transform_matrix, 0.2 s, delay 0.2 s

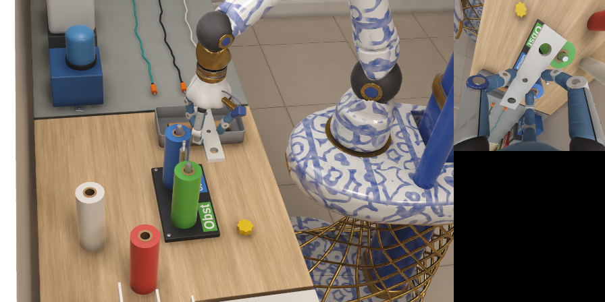R 446 102 229, 0 0 -100, 99 12 0, 47, tips 0 -33 146, 26 16 146, -26 16 146. Base. Camera 597 1152 1212, -14 -70 -70, -99 9 11
matrix: -0.124 0.992 0.001 0.446 0.992 0.124 -0.001 0.102 -0.001 0.000 -1.000 0.229; gripper: 0.047; thumb: 0.000 -0.033 0.146; index: 0.026 0.016 0.146; middle: -0.026 0.016 0.146
base: 0.000 0.000 0.000

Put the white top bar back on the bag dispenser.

matrix: -0.125 0.992 0.006 0.451 0.992 0.125 0.005 0.105 0.005 0.006 -1.000 0.229; gripper: 0.032; thumb: 0.000 -0.030 0.146; index: 0.025 0.014 0.145; middle: -0.024 0.013 0.145
